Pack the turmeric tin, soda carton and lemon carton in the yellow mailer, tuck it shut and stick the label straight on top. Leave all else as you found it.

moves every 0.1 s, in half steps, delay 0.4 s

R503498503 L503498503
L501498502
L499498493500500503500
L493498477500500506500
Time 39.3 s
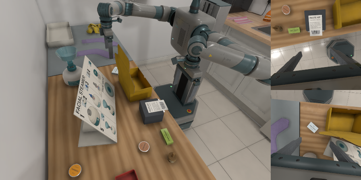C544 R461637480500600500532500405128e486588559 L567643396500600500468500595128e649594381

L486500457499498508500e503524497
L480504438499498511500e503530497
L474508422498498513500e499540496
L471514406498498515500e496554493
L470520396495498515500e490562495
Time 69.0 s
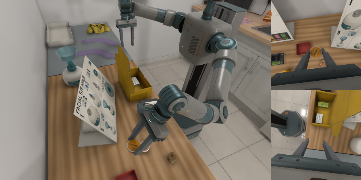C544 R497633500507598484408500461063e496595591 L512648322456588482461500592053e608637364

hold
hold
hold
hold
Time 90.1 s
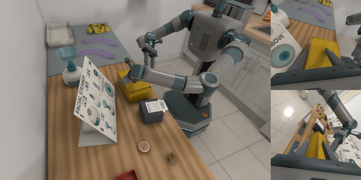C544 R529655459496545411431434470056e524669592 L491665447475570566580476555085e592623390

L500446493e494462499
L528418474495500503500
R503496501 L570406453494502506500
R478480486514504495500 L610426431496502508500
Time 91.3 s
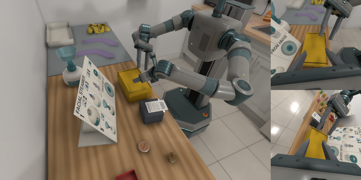C544 R512646450496571430420456460056e511644569 L518650426462571559586504551085e626617368

R434502474542516486500 L553516450476508540500e607512491
R441500477534514489500 L549514458480508538500e598504495
R444500478532512490500 L545512460479506536500e595506498
R451500480529510493500 L549514458480506538500e596506503
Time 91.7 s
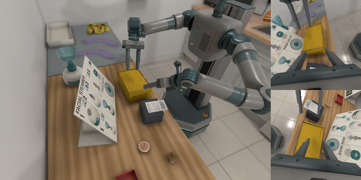C544 R498645443500591458411481459056e510623546 L531653413444566549582538542085e651621363

R466502489521508495500 L559516451476508543500
L570520443474508547500
R492502503 L573520441473510549500
L562520449474508547500
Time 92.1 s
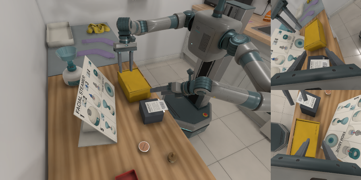C544 R489645439505597475408495462056e516610530 L538656405432559544573559534085e667622362

L546520454476508543500
L534520460478506539500
L518522469481504532500
L486522486
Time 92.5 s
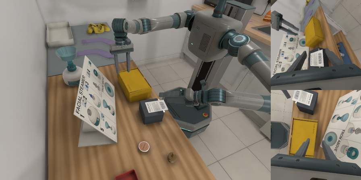C544 R487645438505598480407497464056e518606525 L549659396421546541557580521085e687621364

L462518501
L461512510
hold
L493500504498500501500
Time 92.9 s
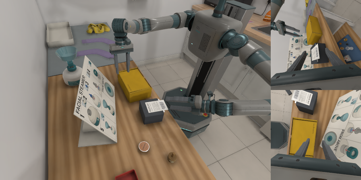C544 R487645438505598480407497464056e518607525 L552663391415535539541590511085e693622366

hold
hold
hold
hold
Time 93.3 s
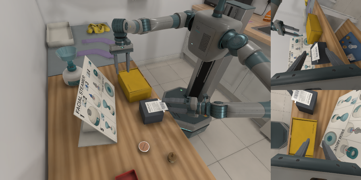C544 R486645438505598480407497464056e518607525 L547665391414534539540591509085e689626365

hold
L501498504
R502496506
hold
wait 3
